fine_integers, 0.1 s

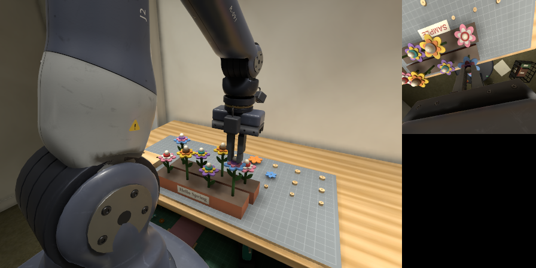R 385 -45 175, -1 0 -100, 0 -100 0, 13. Base. Camera -31 -192 421, 79 47 -39, 50 -86 -1
38468,-4475,17460,-31390,34,83,1291,0,0,0

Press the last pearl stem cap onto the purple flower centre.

38496,-4440,17134,-31388,34,83,646,1,3,0
